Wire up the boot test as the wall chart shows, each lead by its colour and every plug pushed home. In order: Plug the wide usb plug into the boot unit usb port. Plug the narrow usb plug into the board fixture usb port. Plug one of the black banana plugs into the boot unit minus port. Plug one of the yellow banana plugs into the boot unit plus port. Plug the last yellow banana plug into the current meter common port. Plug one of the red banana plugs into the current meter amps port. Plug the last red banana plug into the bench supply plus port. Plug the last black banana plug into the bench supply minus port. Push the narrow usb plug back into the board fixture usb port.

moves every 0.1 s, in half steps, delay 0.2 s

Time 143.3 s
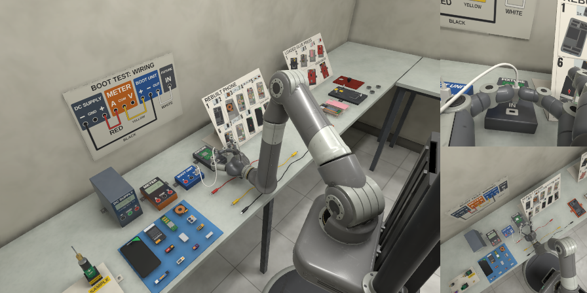C540 R480707488429503570570491571005t500489659i530595675m500517660r470596676e545608452

hold
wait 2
R503504496498500502500
R505508495
R505510495497500504500
R503510494495500503500
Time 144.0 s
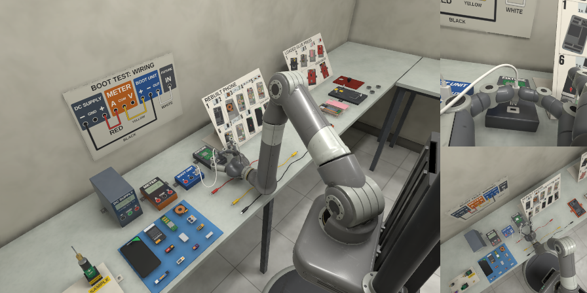C540 R481708487429503570570493571005t500489659i530595675m500517660r470596676e545609452

R500508500
R497506504
R497506506
R497506504
R495506503
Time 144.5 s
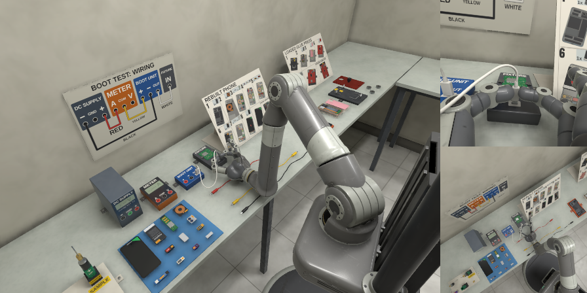C540 R481711487429504570570495571005t500489659i530595675m500517660r470596676e545612453

R495506505
R495506503
R498508502
R500508500
R500510498
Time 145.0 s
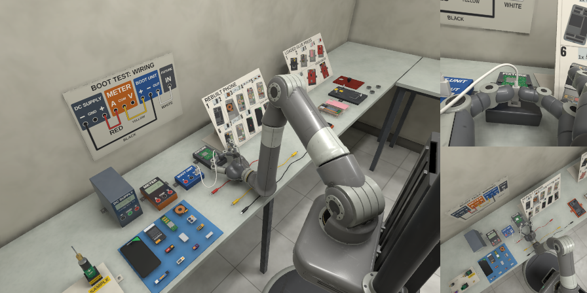C540 R480711488429504570570495571005t500489659i530595675m500517660r470596676e544612454

R500512498
R500512498
R502514498
Rt500518487i500499501m500473482r500498501
R500512500
